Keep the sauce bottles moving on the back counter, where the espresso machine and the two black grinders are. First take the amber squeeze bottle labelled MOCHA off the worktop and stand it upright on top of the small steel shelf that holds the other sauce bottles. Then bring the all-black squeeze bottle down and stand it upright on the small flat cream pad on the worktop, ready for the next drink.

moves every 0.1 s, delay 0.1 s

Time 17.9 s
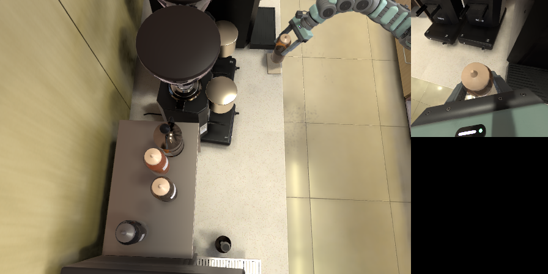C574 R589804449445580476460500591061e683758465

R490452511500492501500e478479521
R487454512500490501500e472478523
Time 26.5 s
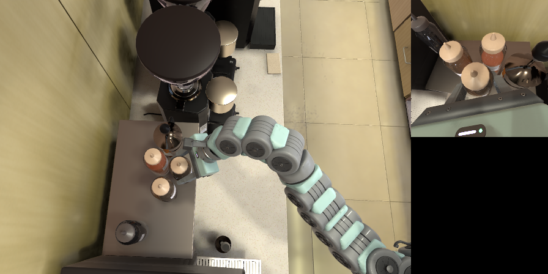C574 R482722288442579481470500595064e566683272

hold
hold
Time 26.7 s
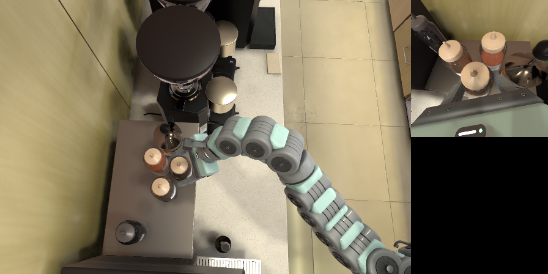C574 R482723288442579481470500595078e566684272

hold
hold
R505491502
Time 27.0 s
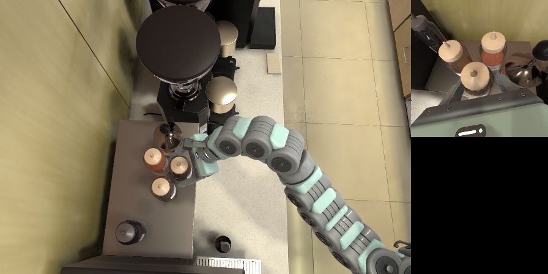C574 R482723288442579481470500595078e566684272

R511482504
R517474505
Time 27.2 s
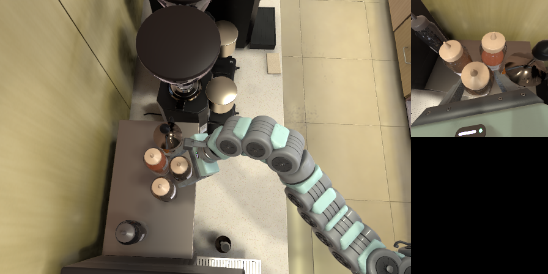C574 R482721289442579481470500595078e566683272

R520468506
R516460505499502502500
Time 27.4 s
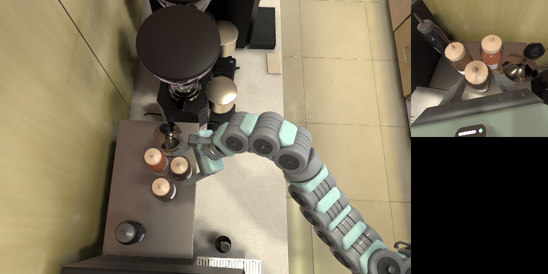C574 R487714290442579482470500595078e569678273

R508455501498503504500e506478502
R488458495498506507500
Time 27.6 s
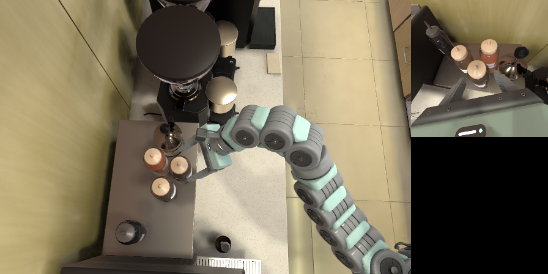C574 R490705291439578482472500596078e571673273

R469465491498508510500
R458472482498509511500
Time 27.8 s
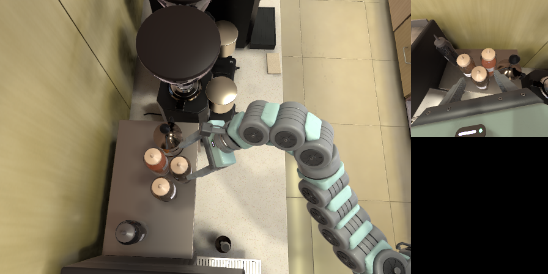C574 R486697290434574484476500597078e569670270

R457476480498509510514
R461485471499508508500
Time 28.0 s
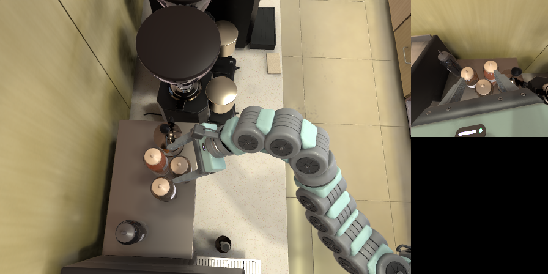C574 R477691286428568488483500599078e566669265

R467495464500507504500
R476506456500506499500
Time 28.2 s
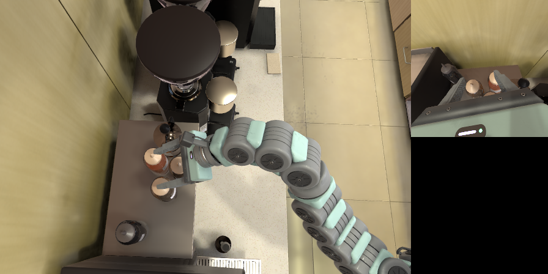C574 R471689282425565490487500599078e564669261

R483512454500504496500
R491519454501503493500
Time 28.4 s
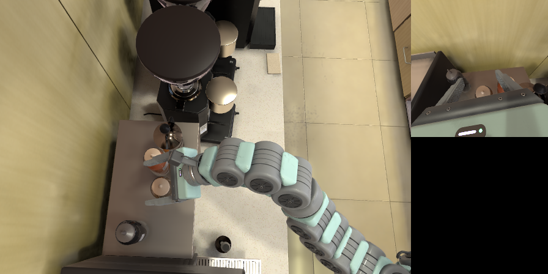C574 R466689272425566493491500600091e561670253

R495521456501502492500
R498520461501501492500
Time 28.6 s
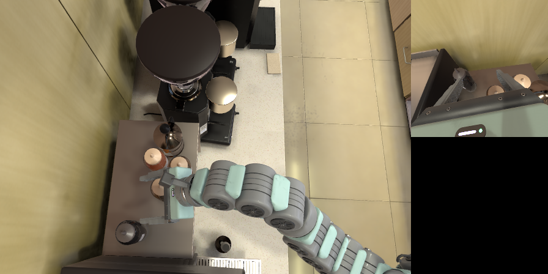C574 R464695260430571495494500600092e557672241

R501518468501500492500
R502514474500499493500
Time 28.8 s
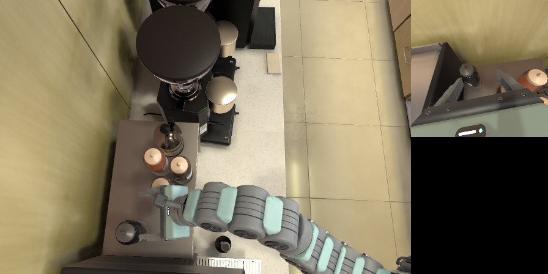C574 R463699252434575496494500600092e555672236

R502510482500500495500
R501505491500500497500
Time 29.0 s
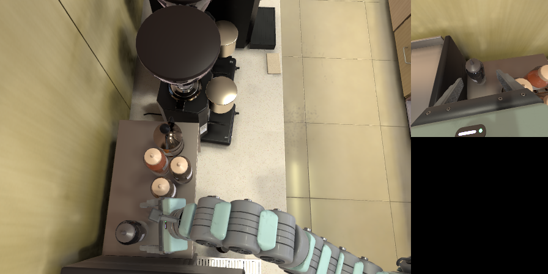C574 R464702247437578496494500600092e554672233

hold
hold
